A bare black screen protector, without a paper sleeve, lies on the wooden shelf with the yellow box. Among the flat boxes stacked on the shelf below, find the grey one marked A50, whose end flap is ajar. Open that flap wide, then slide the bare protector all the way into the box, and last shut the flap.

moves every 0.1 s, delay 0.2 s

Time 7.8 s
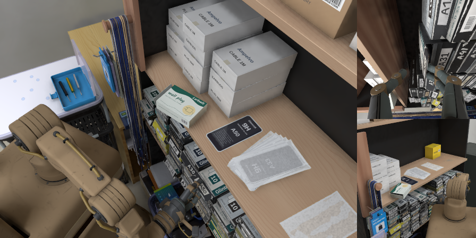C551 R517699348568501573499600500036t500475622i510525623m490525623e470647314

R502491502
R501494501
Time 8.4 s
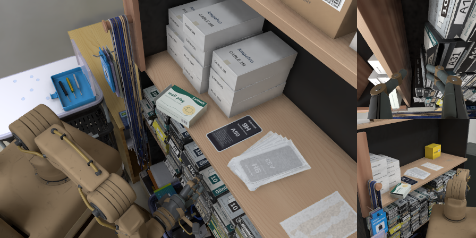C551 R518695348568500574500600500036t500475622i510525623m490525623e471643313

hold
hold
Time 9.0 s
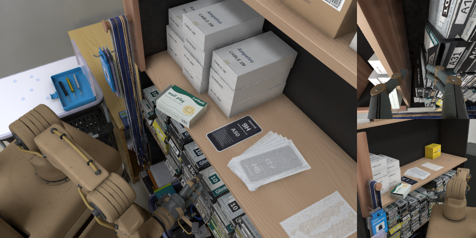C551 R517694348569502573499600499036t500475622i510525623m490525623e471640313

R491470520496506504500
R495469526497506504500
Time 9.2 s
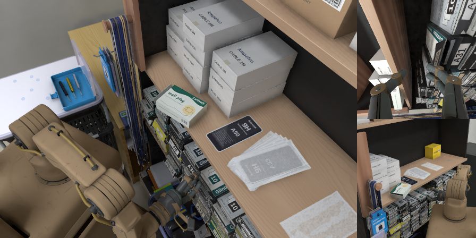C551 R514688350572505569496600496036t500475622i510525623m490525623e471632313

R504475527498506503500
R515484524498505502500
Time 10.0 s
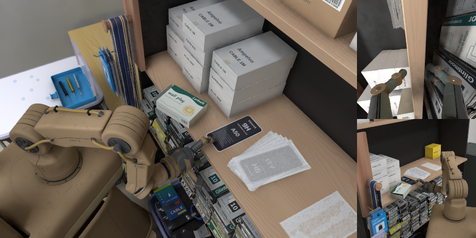C551 R529677369581514556489599492036t500475622i510525623m490525623e480616338

R508500504
hold
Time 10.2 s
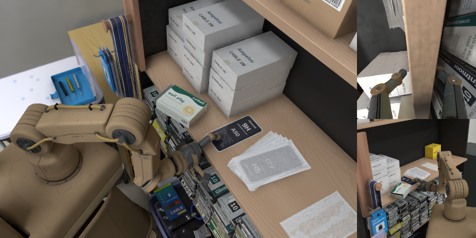C551 R533677370583514555489599492036t500475622i510525623m490525623e480616340

hold
R500503500
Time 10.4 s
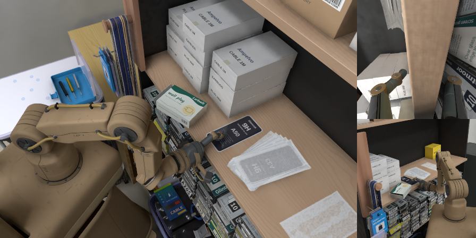C551 R533677371583514554489599492036t500475622i510525623m490525623e480616341

R500506500
R500509500
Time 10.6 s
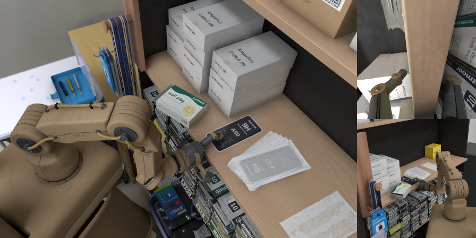C551 R533677371583514554489599492036t500475622i510525623m490525623e481616341

R500510500
R500508501t500501500
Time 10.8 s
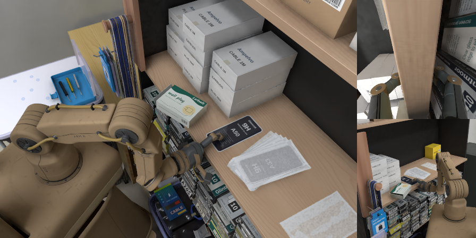C551 R533679370583513554489599492037t500473622i510525623m490525623e481618341

R500504500t500505500
R497503499499499502500t500508499
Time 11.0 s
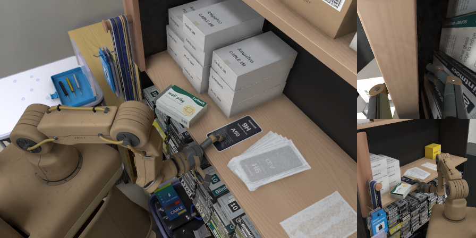C551 R533680370583513554489599493042t500469623i510525623m490525623e481620341

R494502497499498502500t500509499
R489500494498497502500t500511498
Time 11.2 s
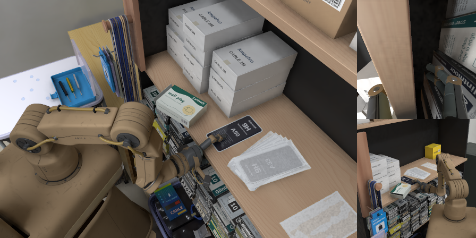C551 R532680370583514555488599492043t500467623i510525623m490525623e481619340

R485500491498496503500t500513498
R484500490498495503500t500513498
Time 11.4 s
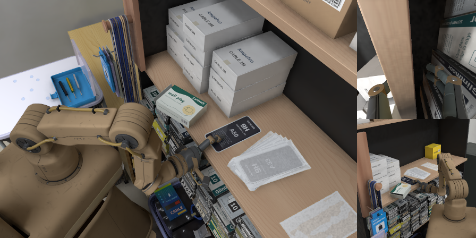C551 R530680369581516556487599491043t500468623i510525623m490525623e480618338

R483499491498495503500t500514498
R484499491498496503500t500514497
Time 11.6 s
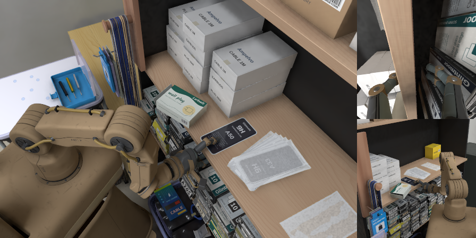C551 R526680367579518559486598489041t500469623i510525623m490525623e479616334

R486499492498496503500t500514497
R489497495t500514497
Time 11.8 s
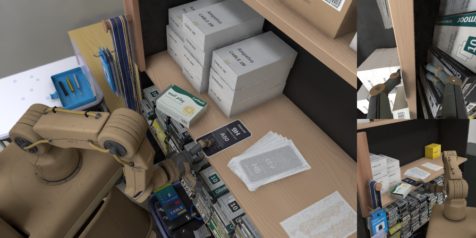C551 R523679364577520561484598487039t500471623i510525623m490525623e477614331

R494493497
R498492499
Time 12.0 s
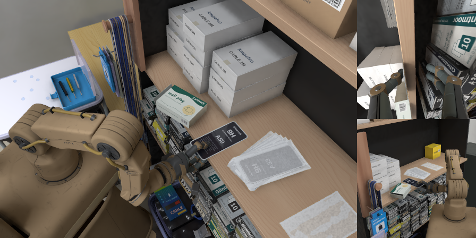C551 R520678363575522562483598486036t500475622i510525623m490525623e476613329

R499493500
R500496501t500503499
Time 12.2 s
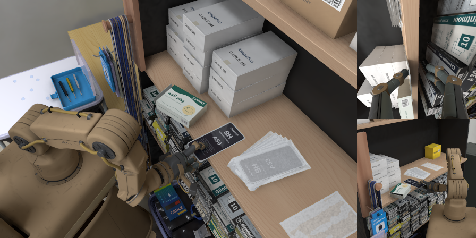C551 R519677363575522562483597486029t500481621i510525623m490525623e475611329

Rt500497500
Rt500492502
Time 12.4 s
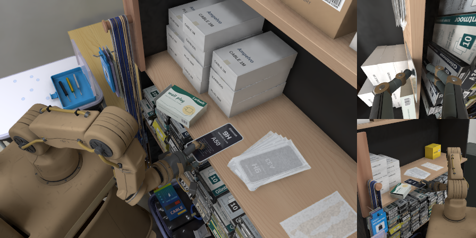C551 R519676363575522562483597486026t500484620i510525623m490525623e474610329

Rt500491502
hold
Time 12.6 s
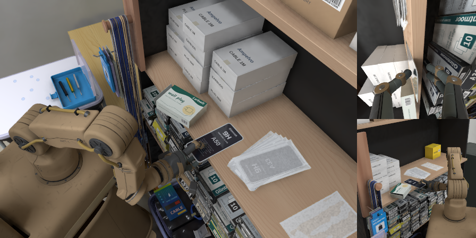C551 R519676363575522562483597486029t500481621i510525623m490525623e474610329

hold
hold
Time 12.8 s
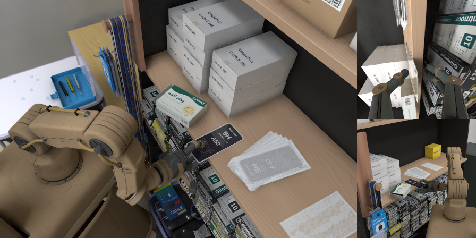C551 R519676363575522562483597486034t500476622i510525623m490525623e474610329

R501500501t500499500
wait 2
R499500499502498498500t500503500i500498500m500498500
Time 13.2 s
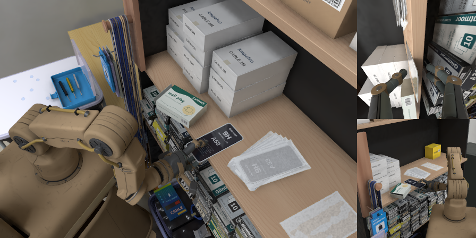C551 R519675363575522562483597486036t500475622i510525623m490525623e474610329

R496500497504495495500t500505500i500495500m500495500
R493499495507493492500
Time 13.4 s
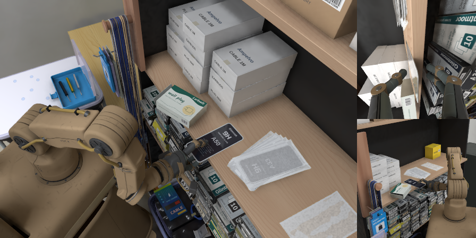C551 R519675363575521563484598487035t500475622i510525623m490525623e474610328

R491499494509491491500t500505500i500496500m500496500
R492499494508492492500t500501500i500499500m500498500
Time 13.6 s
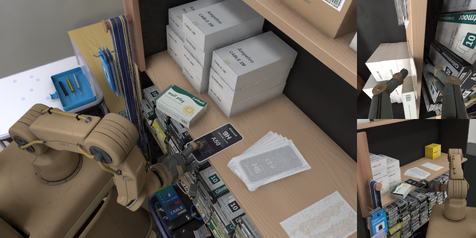C551 R517675362572513568491599491029t500478622i510521623m490522623e474614324

R495499496506494494500t500507498i500495499m500495499
R498499499t500501500i500498500m500499500
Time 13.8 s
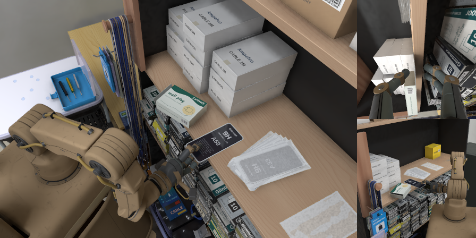C551 R515674360568504573497600497025t500480622i510520623m490520623e474619321

Rt500505498i500496499m500496499
Rt500511496i500491498m500491498
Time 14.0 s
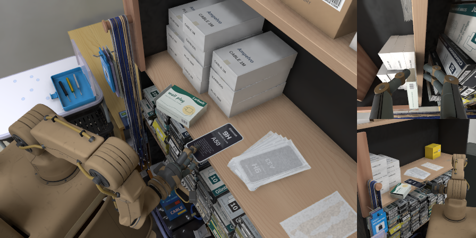C551 R515674360566500575500600500020t500483621i510518622m490518622e474621320

Rt500501500i500499500m500499500
Rt500497502i500501501m500501501
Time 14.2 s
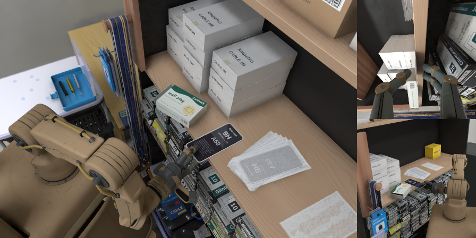C551 R515674360566500575500600500015t500486620i510516622m490516622e474621320

Rt500499503i500499502m500498502
Rt500501502m500497501
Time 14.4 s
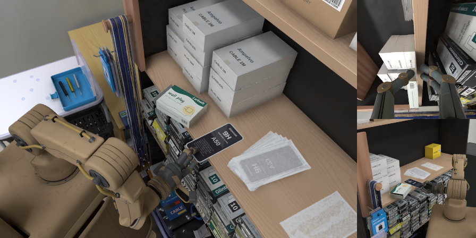C551 R515674360566500575500600500014t500487621i510515622m490515622e474621320

Rt500504500i500496500m500496500
Rt500505500i500494500m500495500
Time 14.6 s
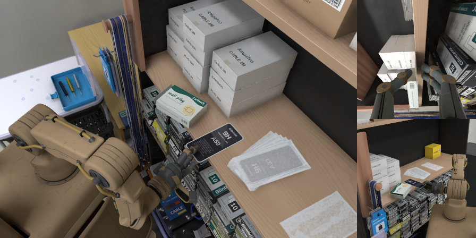C551 R515674360566500575500600500013t500487622i510514623m490514623e474621320

Rt500505500i500494500m500495500
Rt500505500i500495500m500495500
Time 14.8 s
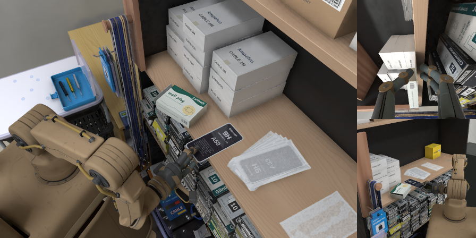C551 R515674360566500575500600500009t500489622i510512623m490512623e474621320

Rt500505500i500494500m500495500
Rt500505500i500494500m500495500
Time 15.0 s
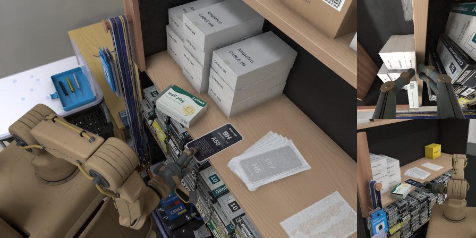C551 R515674360566500575500600500002t500492622i510508623m490509623e474621320

Rt500501499i500498499m500499499
Rt500505497i500496497m500496498
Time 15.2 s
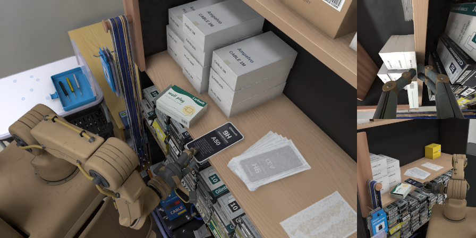C551 R515674360566500575500600500000t500493623i510506624m490507624e474621320

Rt500509494i500493495m500493496
Rt500511494i500492496
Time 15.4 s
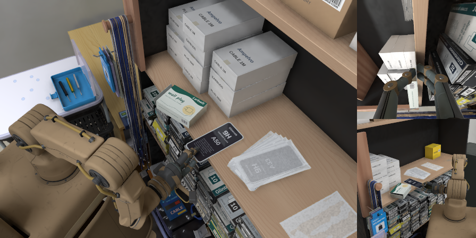C551 R515674360566500575500600500000t500493622i510506623m490506623e474621320

Rt500510495m500493497
R499499500
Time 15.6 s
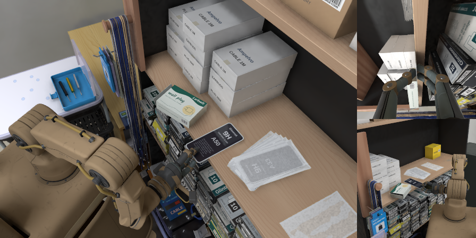C551 R515674360566500575500600500000t500495621i510505622m490506623e474621320

R496497498
R491495494
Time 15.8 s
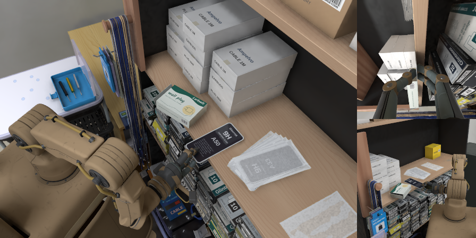C551 R514674360566500575500600500000t500495621i510505622m490506623e474621319

R486495488500501500500
R480496482
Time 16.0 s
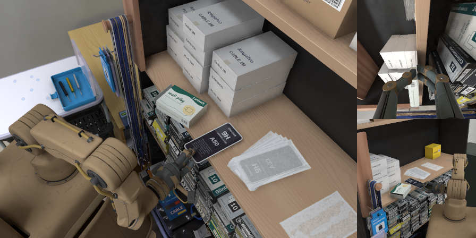C551 R512673358566500575500600500000t500495621i510505622m490506623e472619318

R476497476
R473499472500500500500
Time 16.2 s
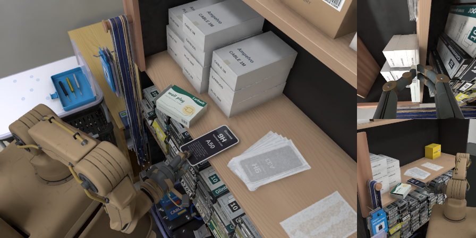C551 R508672354567500574500600500000t500495621i510505622m490506623e468618314

R470500469
R469502467500500501500
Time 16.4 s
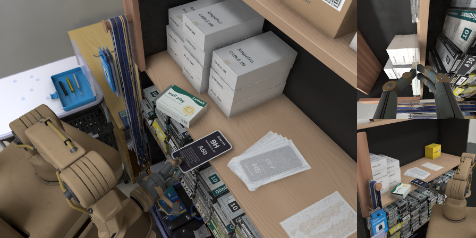C551 R502671348567500574500600500000t500495621i510505622m490506623e462618308

R470504467500501501500
R474510472
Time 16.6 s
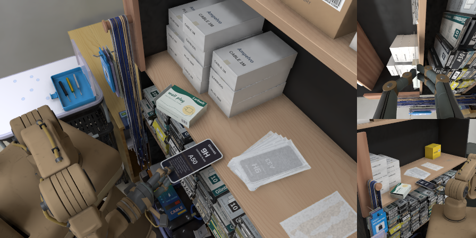C551 R495672340568501574499600500000t500495621i510505622m490506623e454618302

R479518477
R487529485
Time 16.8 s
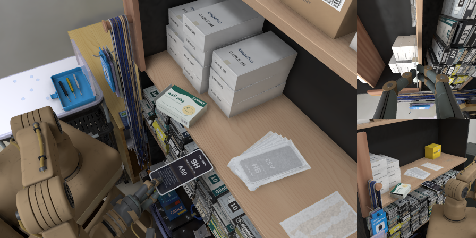C551 R488674334569501573499600500000t500495621i510505622m490506623e448620298

R494539494
R499546499
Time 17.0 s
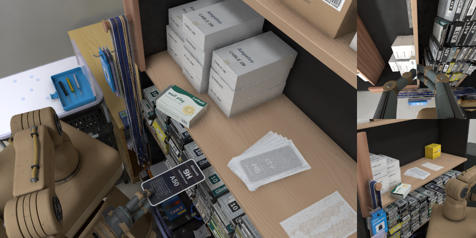C551 R485680330568500573499600500000t500495621i510505622m490506623e444626295

R501547500
R503543502
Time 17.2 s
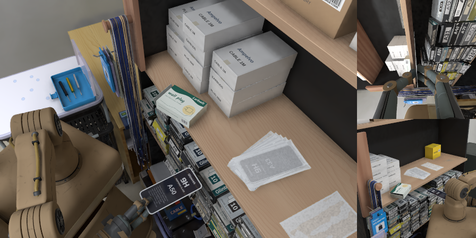C551 R484690329568500573500600501000t500495621i510505622m490506623e444637295

R505538503
R509528505
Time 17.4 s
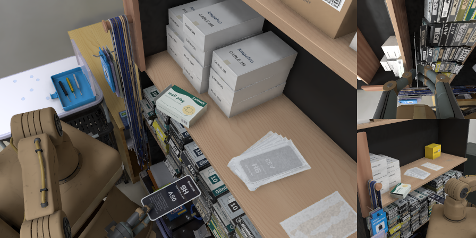C551 R485699330568500573500600501000t500495621i510505622m490506623e444647296

R511518507
R510510506
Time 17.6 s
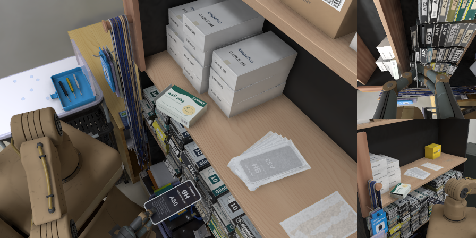C551 R487706331568500573500600501000t500495621i510505622m490506623e445654298

R507505504
R504502502
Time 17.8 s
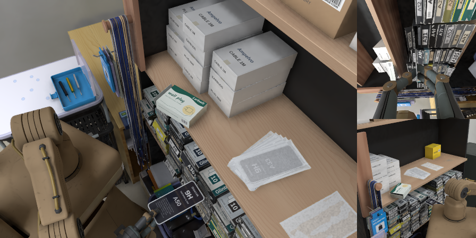C551 R489709332568500573499600500000t500495621i510505622m490506623e447656300

hold
hold
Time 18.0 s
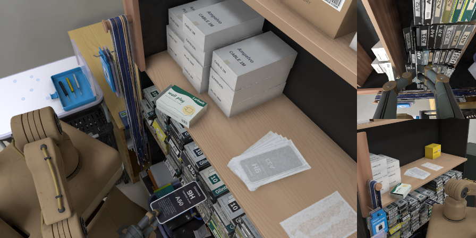C551 R490709332568501573499600500000t500495621i510505622m490506623e447656300

R503500502
R506500503499500500500
R509499505
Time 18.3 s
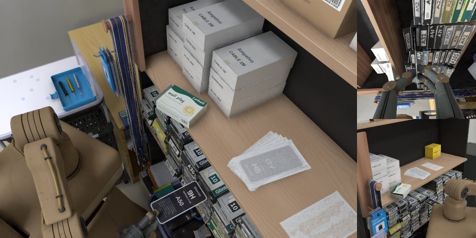C551 R490709333568501573499600500000t500495621i510505622m490506623e448656300

R511499507500499501500
R514500509500499501500
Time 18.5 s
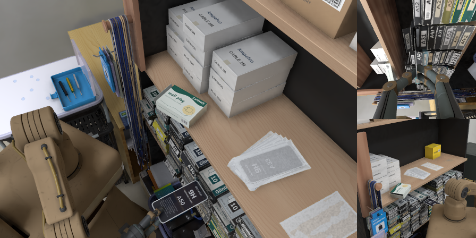C551 R491709333568501573499600499000t500495621i510505622m490506623e449656301

R516500510
R518500511
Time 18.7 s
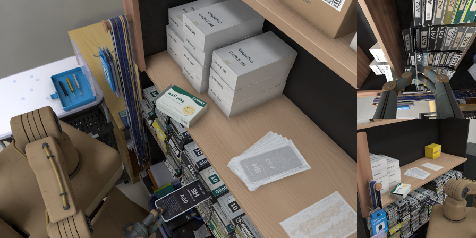C551 R494709335567502574498600499000t500495621i510505622m490506623e452655302

R521500512
R524501514
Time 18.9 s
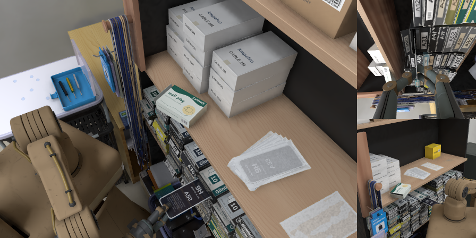C551 R498709337567502574498600499000t500495621i510505622m490506623e456655304

R525502515
R526502515
